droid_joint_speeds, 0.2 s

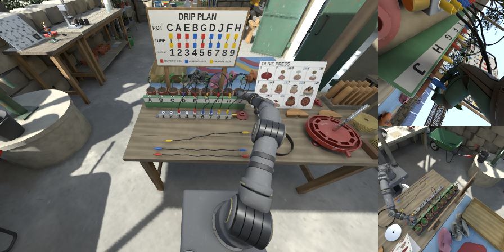R joints 22 62 -5 54 -77 -49 -15, 749 -172 965, 93 -26 -27, 27 96 1, 2, tips 16 28 91, 16 47 91, 5 38 53. Torso joints 523. Base. Head 1 50. Camera 17 160 1491, 64 1 -77, 2 -100 0

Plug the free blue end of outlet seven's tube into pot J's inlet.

[0.00, 0.04, 0.01, -0.01, 0.02, 0.00, -0.04, 1.00, 0.000, 0.000, 0.000, 0.000, 0.000, 0.000, 0.000, 0.000, 0.000, 0.000, 0.000, 0.000, 0.00, 0.00, 0.00]
